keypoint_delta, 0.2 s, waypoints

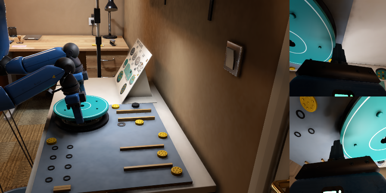R -241 530 984, 20 98 0, -14 2 99, 0. L -280 528 1237, 19 98 5, -15 -2 99, 0. Base. Camera 1388, 2 39 92, 100 -4 0

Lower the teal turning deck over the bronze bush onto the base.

R499502503501501501499500510 L500503497502501495501500495 B500500500
